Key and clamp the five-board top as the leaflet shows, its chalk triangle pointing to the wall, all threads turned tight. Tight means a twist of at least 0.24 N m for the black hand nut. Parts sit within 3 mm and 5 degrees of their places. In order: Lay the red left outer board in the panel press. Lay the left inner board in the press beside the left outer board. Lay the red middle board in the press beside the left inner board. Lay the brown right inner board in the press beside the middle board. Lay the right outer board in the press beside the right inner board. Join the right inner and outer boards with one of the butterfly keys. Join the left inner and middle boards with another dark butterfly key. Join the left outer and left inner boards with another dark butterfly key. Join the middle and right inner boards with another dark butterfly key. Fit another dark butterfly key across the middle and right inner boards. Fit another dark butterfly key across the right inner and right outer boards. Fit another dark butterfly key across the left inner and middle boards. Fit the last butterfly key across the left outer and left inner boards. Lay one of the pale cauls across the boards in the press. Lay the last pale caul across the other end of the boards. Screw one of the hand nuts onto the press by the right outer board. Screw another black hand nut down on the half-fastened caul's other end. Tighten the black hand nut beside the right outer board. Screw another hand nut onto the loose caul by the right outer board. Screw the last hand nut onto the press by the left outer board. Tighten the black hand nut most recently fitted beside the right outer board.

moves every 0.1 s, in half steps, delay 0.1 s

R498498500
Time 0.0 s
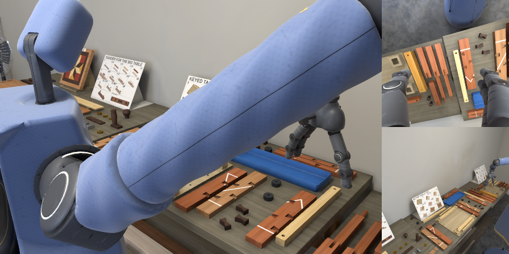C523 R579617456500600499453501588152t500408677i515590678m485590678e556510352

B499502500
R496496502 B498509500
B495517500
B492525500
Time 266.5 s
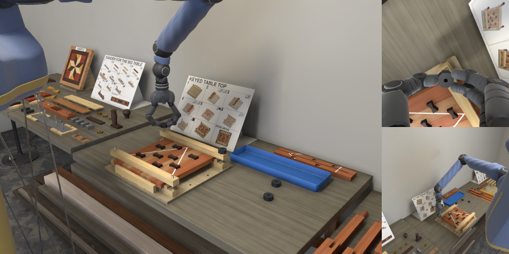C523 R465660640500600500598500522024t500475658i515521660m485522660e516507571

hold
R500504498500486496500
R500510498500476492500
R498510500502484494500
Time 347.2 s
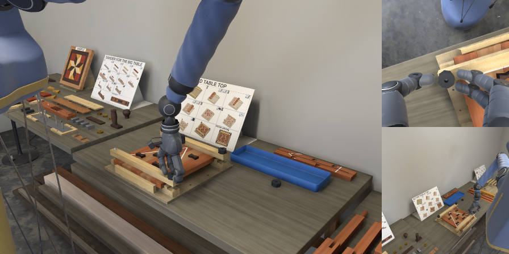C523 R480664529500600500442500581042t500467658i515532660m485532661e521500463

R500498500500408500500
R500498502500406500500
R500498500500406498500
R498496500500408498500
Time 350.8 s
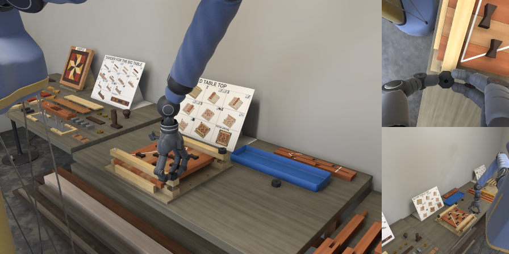C523 R480665529500600500568500573025t500476658i515521660m485524660e522500464

R498498498500512500500t500496500i500504500m500504500
Rt500495500i500507500m500505500
Rt500493500i500510500m500505500
Rt500495500i500507499
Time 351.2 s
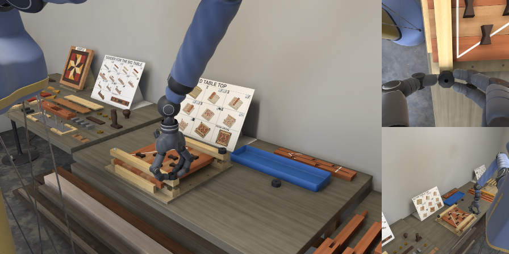C523 R480665529500600500577500564034t500471658i515527661m485529660e522500464

hold
Ri500500499
R498492500i500499500
R502480500500498500500
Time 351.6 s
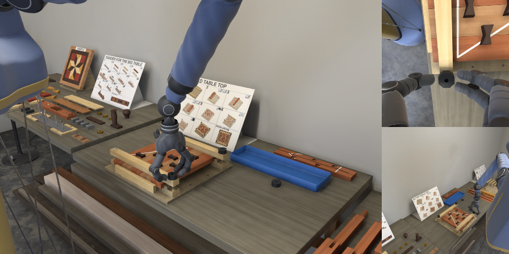C523 R480664529500600500576500565042t500467658i515532660m485531660e522500464

R514468502500490500500
R536462508500478500500
R560466511500464500500
R586480515500450500500
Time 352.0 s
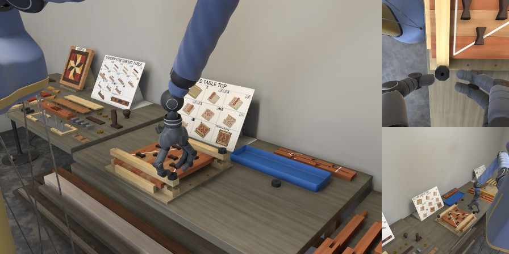C523 R488657531500600500564500577042t500467658i515531660m485531660e520493461

R606496521500442500500
R614508520500436500500
R612514522500436498500
R614516522502436498500
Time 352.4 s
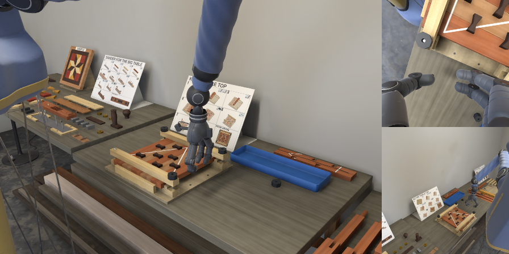C523 R510658535499600500528501596042t500467658i515531660m485531660e520493462

R612518518500436498500
R610522520500436498500
R610526520500436498500
R610528520500436498500
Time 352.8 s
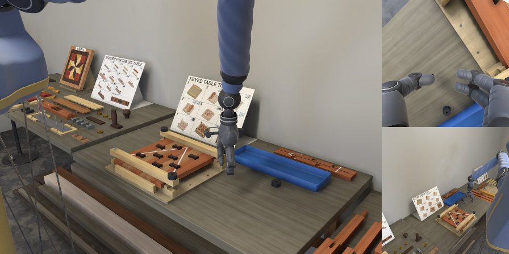C523 R535664540499600499479500598042t500467658i515531660m485531660e522500466

R606530519500438496500
R608532519500438496500
R604532517500440496500
R596530517500444496500e511558554
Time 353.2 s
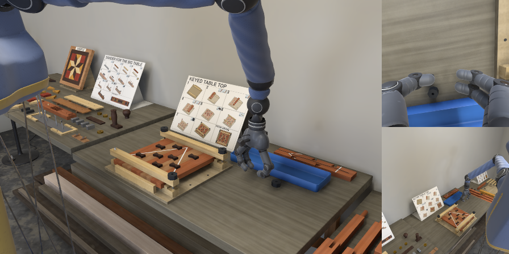C523 R560671544499600499436500577042t500467658i515531660m485531660e525512474

R578526515500454496500e507552550
R566520513500460496500e505544546
R534514506500478498500
R510502502
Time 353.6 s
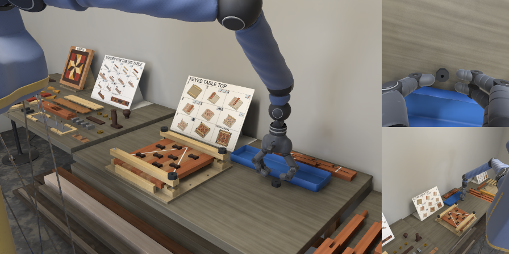C523 R576677547499600499415500553042t500467658i515531660m485531660e525519482

hold
hold
hold
R496508498
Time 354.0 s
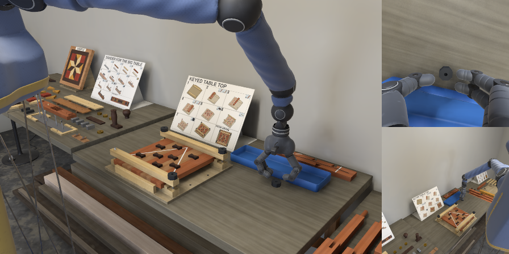C523 R577677547500600499415500552042t500467658i515531660m485531660e526519482

R496520498500502500500
R498526498
R498526498t500505500i500496500m500495499
R496514500500500498500t500512500i500488500m500488499
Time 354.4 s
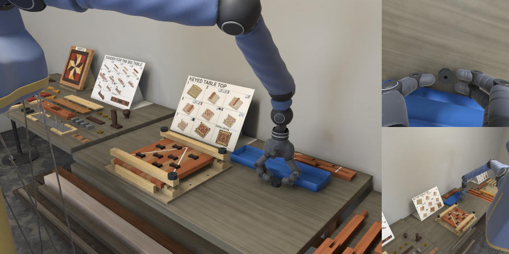C523 R577683547499600499415500553040t500468658i515531660m485531660e525523484

Rt500505499i500497499m500496499
Rt500500501i500498500m500498500
Rt500498500i500499500m500499500
Rt500506497i500492498m500492498
